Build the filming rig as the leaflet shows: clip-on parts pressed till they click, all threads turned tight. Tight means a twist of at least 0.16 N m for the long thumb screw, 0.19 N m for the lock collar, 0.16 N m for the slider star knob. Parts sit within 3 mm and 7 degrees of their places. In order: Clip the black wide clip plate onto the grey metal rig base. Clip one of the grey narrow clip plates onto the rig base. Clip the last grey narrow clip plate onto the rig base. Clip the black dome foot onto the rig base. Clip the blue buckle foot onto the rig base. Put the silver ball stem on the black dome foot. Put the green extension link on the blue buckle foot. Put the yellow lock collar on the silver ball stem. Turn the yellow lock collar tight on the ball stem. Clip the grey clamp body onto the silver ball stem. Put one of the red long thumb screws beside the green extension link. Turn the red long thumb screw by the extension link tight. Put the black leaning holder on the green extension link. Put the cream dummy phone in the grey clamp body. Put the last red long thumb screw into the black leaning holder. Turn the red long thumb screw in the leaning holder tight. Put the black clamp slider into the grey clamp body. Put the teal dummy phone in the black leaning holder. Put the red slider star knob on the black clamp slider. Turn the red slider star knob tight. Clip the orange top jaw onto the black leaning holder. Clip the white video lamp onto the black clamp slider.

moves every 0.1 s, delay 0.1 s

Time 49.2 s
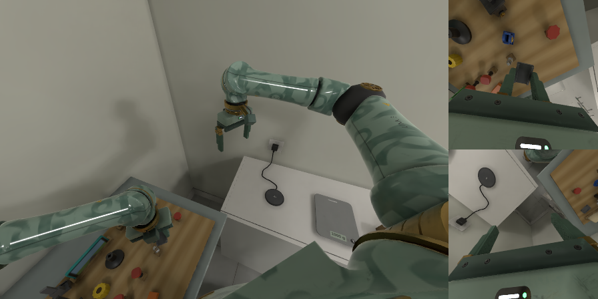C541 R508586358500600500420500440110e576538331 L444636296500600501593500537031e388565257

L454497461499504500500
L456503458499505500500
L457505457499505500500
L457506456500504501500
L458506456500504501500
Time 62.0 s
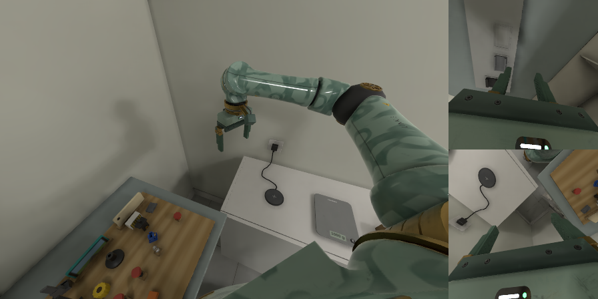C541 R508586358500600500420500440110e575538332 L356644197499600500600501495048e380530162

L525496557501502500500
L525496556
L524497556500501499500
L524497557500502499500
L525497556
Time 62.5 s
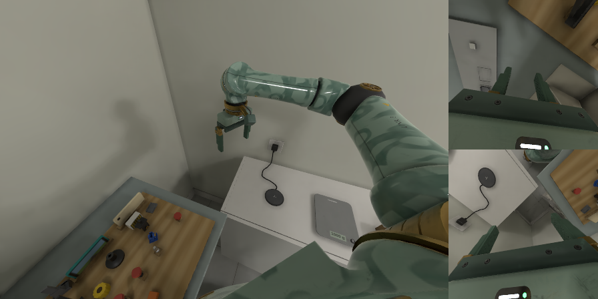C541 R508586358500600500420500440110e576538332 L370642228499600500600501492048e372539173

L525496555500501500500
L524496556500502500500
L524497556
L524497556500501500500e496521552
L523497556501502500500
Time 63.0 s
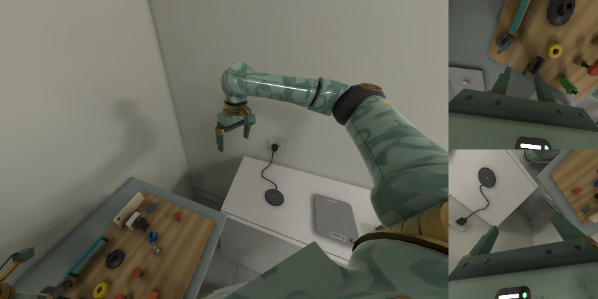C541 R508586358500600500420500440110e576538332 L384641259500600500599500489048e367554196

L523498556501502500500
L523498556
L523498556501502500500
L524497557
L524497556500502500500
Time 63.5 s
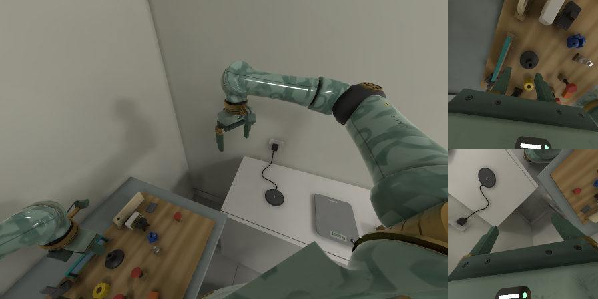C541 R508586358500600500420500440110e576538331 L397639290500600500599500486048e371562227

L524497556
L524498556501501500500
L523500556501501501500
L523506554501502501500
L520514548
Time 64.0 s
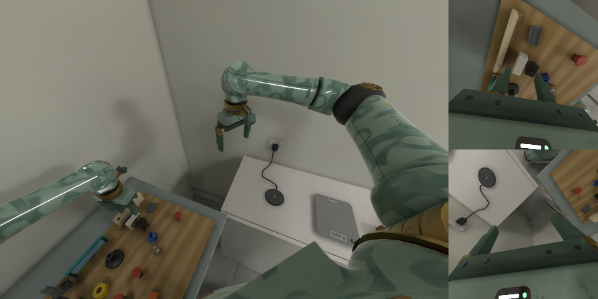C541 R508586358500600500420500440110e576538331 L411638322500600499599500483048e387566256

L512529530501502500500
L504542511
L499539500
L498528498
L498514499
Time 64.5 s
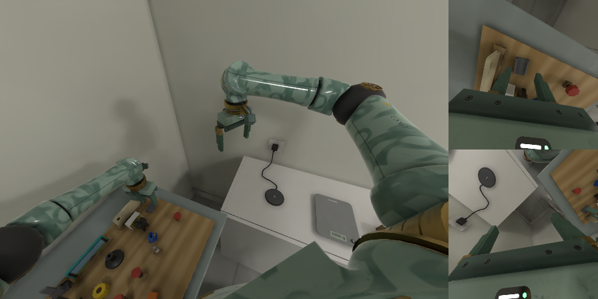C541 R508586357500600500420500440110e576538331 L417653336501600499598499481048e408574268

L499505499
hold
hold
hold
hold
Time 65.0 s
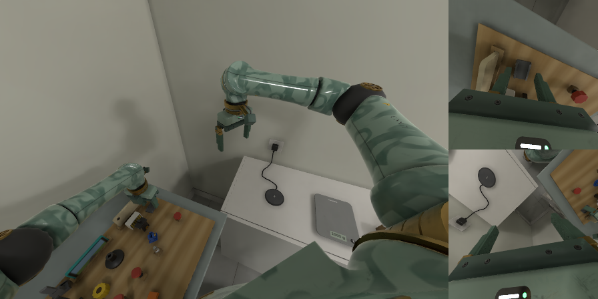C541 R508586358500600500420500440110e576538331 L417657335500600500598500481048e409576268

hold
L499504499501500500500
L498509499
L498510499
L500509500
L501505500
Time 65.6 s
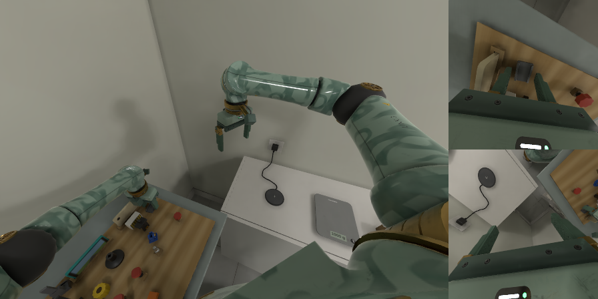C541 R508586358500600500420500440110e576538331 L416660335500600501598500481048e411577268

hold
hold
L499500499500499501460
L500500500500499501460
L501500500500500500460
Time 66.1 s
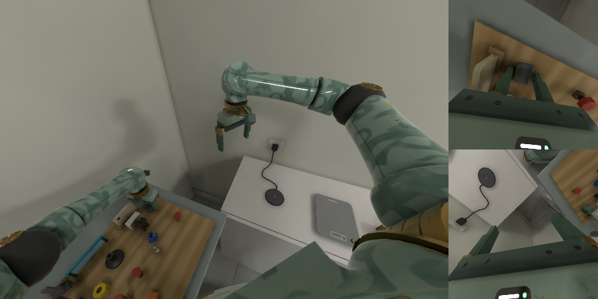C541 R508586358500600500420500440110e576538331 L416662335499600501598501482032e412578268

L500500499500500500490
L500500499500500500490
L500500500500500500490
hold
hold
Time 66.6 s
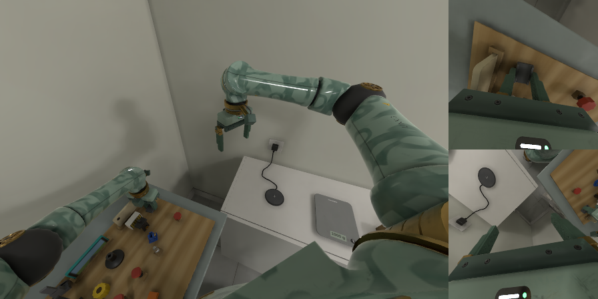C541 R508586358500600500420500440110e576538331 L416662335500600501598501482031e412578269

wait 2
L500485499
L500469499e476483495
L497456495500499499500
L493450487
L483462470499498500500
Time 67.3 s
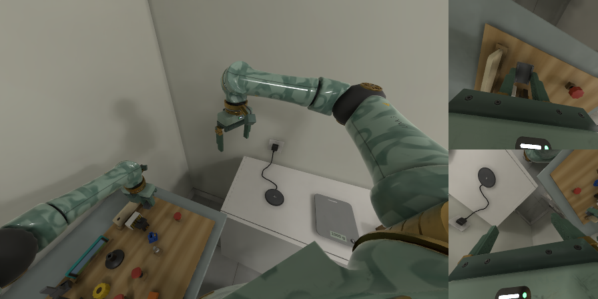C541 R508586358500600500420500440110e576538331 L416650335499600501598501482031e403572266

L474478454499498500500
L470490447
L469496445499498499500
L468498445
L468498446499498500500
